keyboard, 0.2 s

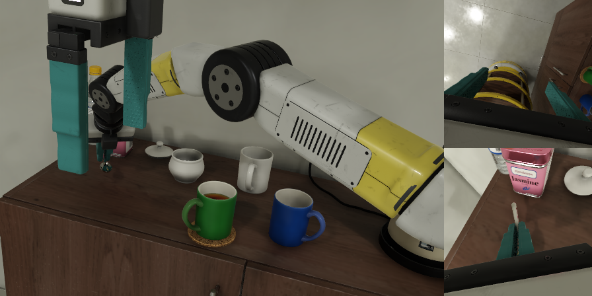R -237 493 1017, -20 82 54, 94 0 35, 5. L -92 178 415, 0 100 0, 27 0 96, 110. Camera 1363, 4 40 92, 99 -11 0

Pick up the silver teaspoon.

R> d8 s17 e8 x5
